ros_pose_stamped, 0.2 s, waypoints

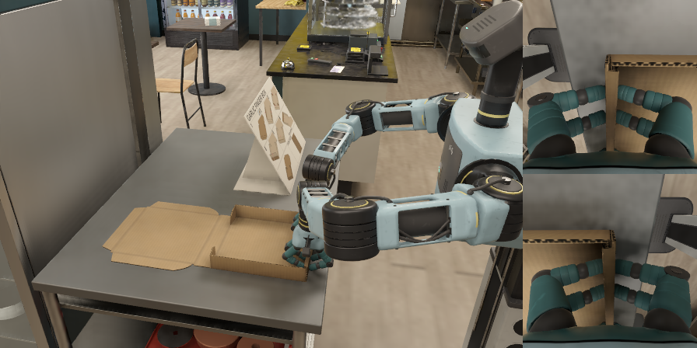R 418 -48 0, 0 1 -100, -100 -1 0, 3, tips 19 -10 106, 19 9 105, -19 9 105, -19 -10 105. L 417 84 0, 0 0 -100, 100 1 0, 7, tips 19 13 106, 19 -11 105, -19 -11 105, -19 12 106. Base. Camera 327 989 771, 20 -85 -48, -97 -23 0
right_pose: {position: {x: 0.4184, y: -0.0479, z: -0.0002}, orientation: {x: -0.712, y: 0.702, z: 0.003, w: 0.001}}
right_gripper: {position: 0.0033}
right_thumb: {thumb_x: 0.0186, thumb_y: -0.0102, thumb_z: 0.1063}
right_index: {index_x: 0.0186, index_y: 0.0093, index_z: 0.1054}
right_middle: {middle_x: -0.0186, middle_y: 0.0093, middle_z: 0.1054}
right_ring: {ring_x: -0.0186, ring_y: -0.0099, ring_z: 0.1051}
left_pose: {position: {x: 0.4167, y: 0.0839, z: 0.0002}, orientation: {x: 0.702, y: 0.712, z: 0.001, w: 0.000}}
left_gripper: {position: 0.0070}
left_thumb: {thumb_x: 0.0186, thumb_y: 0.0125, thumb_z: 0.1061}
left_index: {index_x: 0.0186, index_y: -0.0107, index_z: 0.1053}
left_middle: {middle_x: -0.0186, middle_y: -0.0109, middle_z: 0.1046}
left_ring: {ring_x: -0.0186, ring_y: 0.0123, ring_z: 0.1056}
base: {forward: 0.0000, left: 0.0000, turn_left: 0.000}

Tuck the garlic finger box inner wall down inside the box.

right_pose: {position: {x: 0.4182, y: -0.0481, z: -0.0002}, orientation: {x: -0.714, y: 0.700, z: 0.003, w: 0.001}}
right_gripper: {position: 0.0002}
right_thumb: {thumb_x: 0.0186, thumb_y: -0.0034, thumb_z: 0.1008}
right_index: {index_x: 0.0186, index_y: -0.0025, index_z: 0.0964}
right_middle: {middle_x: -0.0186, middle_y: -0.0018, middle_z: 0.0969}
right_ring: {ring_x: -0.0186, ring_y: 0.0040, ring_z: 0.0950}
left_pose: {position: {x: 0.4173, y: 0.0837, z: 0.0122}, orientation: {x: 0.702, y: 0.712, z: 0.000, w: 0.000}}
left_gripper: {position: 0.0086}
left_thumb: {thumb_x: 0.0186, thumb_y: 0.0133, thumb_z: 0.1056}
left_index: {index_x: 0.0186, index_y: -0.0112, index_z: 0.1045}
left_middle: {middle_x: -0.0186, middle_y: -0.0112, middle_z: 0.1036}
left_ring: {ring_x: -0.0186, ring_y: 0.0129, ring_z: 0.1049}
